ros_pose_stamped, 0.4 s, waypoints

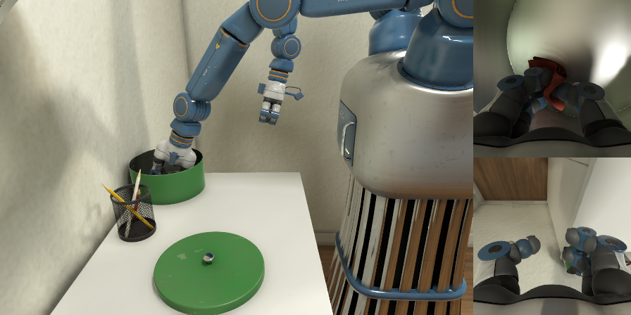R 379 -150 135, 26 17 -95, -2 98 17, 30, tips 0 -27 108, 15 26 110, -16 26 110. L 652 55 30, 40 0 -92, -92 0 -40, 0, tips 0 8 108, 16 -8 112, -16 -8 112. Camera 386 840 424, 9 -92 -39, -100 -8 -4
right_pose: {position: {x: 0.3789, y: -0.1500, z: 0.1353}, orientation: {x: 0.001, y: 0.988, z: 0.087, w: 0.131}}
right_gripper: {position: 0.0296}
right_thumb: {thumb_x: 0.0000, thumb_y: -0.0266, thumb_z: 0.1077}
right_index: {index_x: 0.0150, index_y: 0.0256, index_z: 0.1096}
right_middle: {middle_x: -0.0156, middle_y: 0.0255, middle_z: 0.1096}
left_pose: {position: {x: 0.6524, y: 0.0554, z: 0.0298}, orientation: {x: -0.692, y: 0.692, z: -0.147, w: 0.145}}
left_gripper: {position: 0.0000}
left_thumb: {thumb_x: 0.0000, thumb_y: 0.0083, thumb_z: 0.1084}
left_index: {index_x: 0.0164, index_y: -0.0082, index_z: 0.1117}
left_middle: {middle_x: -0.0164, middle_y: -0.0081, middle_z: 0.1118}

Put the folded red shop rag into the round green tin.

right_pose: {position: {x: 0.3789, y: -0.1500, z: 0.1354}, orientation: {x: 0.001, y: 0.988, z: 0.087, w: 0.131}}
right_gripper: {position: 0.0298}
right_thumb: {thumb_x: 0.0000, thumb_y: -0.0259, thumb_z: 0.1079}
right_index: {index_x: 0.0151, index_y: 0.0257, index_z: 0.1100}
right_middle: {middle_x: -0.0156, middle_y: 0.0248, middle_z: 0.1098}
left_pose: {position: {x: 0.6521, y: 0.0551, z: 0.0343}, orientation: {x: -0.692, y: 0.692, z: -0.147, w: 0.145}}
left_gripper: {position: 0.0299}
left_thumb: {thumb_x: 0.0000, thumb_y: 0.0273, thumb_z: 0.1088}
left_index: {index_x: 0.0152, index_y: -0.0250, index_z: 0.1099}
left_middle: {middle_x: -0.0151, middle_y: -0.0262, middle_z: 0.1095}
